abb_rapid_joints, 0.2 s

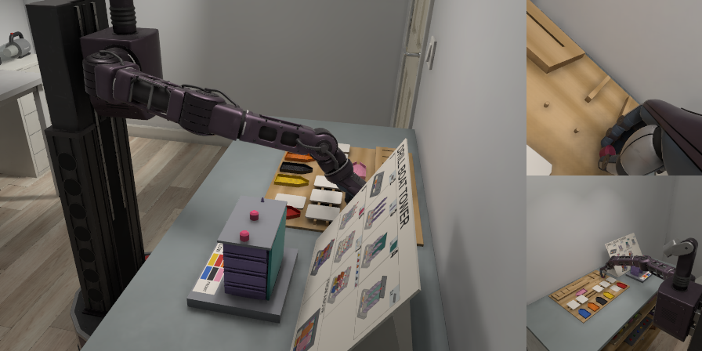R joints 86 26 -105 39 89 -40 19, 712 -234 842, 0 0 -100, 100 -1 0, 8, tips 12 28 105, 21 47 106, 5 50 105, -8 33 52, -17 33 46. Torso joints 598. Base. Camera 687 -1152 1419, -19 86 -47, 98 22 1
MoveAbsJ [85.5,25.6,-105.4,38.5,89.4,-40.3,19.4], vmax, fine, tool0;
g_MoveTo 8.0;
Set_thumb [12.1,28.3,105.1];
Set_index [20.7,47.5,105.6];
Set_middle [5.1,50.2,105.3];
Set_ring [-8.3,33.3,51.7];
Set_little [-17.4,33.0,46.3];
Set_torso [597.7];
Set_base [0.0,0.0,0.0];

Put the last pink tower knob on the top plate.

MoveAbsJ [85.5,25.5,-105.4,38.4,89.5,-40.3,19.2], vmax, fine, tool0;
g_MoveTo 0.0;
Set_thumb [14.1,37.3,103.2];
Set_index [19.7,42.5,104.6];
Set_middle [5.0,47.2,104.3];
Set_ring [-8.3,33.3,49.7];
Set_little [-17.4,33.0,44.3];
